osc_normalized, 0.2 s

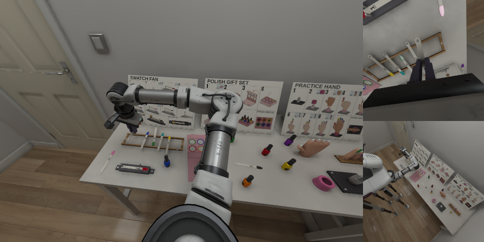R 627 313 109, 13 11 -99, 14 98 13, 9. Base. Camera 253 13 546, 73 11 -67, 15 -99 0

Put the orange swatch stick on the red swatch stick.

[-0.092, -0.025, 0.042, 0.160, -0.084, -0.261, 1.00, 0.000, 0.000, 0.000]
